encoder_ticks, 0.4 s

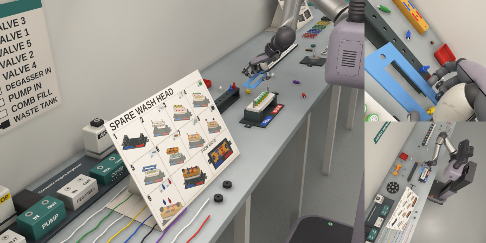R joints 123 22 63 135 67 74 -63, 376 30 116, 1 0 -100, 100 0 1, 28, tips 13 12 91, 13 68 92, 6 38 53, -8 36 47. Torso joints 770. Base. Camera -190 1431 711, 49 -75 -45, -85 -53 -5
3452,2295,2770,3580,2811,2885,1334,28,13,12,91,13,68,92,6,38,53,-8,36,47,770,0,0,2048

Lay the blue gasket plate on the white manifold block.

3420,2152,2834,3559,2843,2940,1440,13,13,19,89,14,59,89,6,38,53,-8,36,47,770,0,0,2048
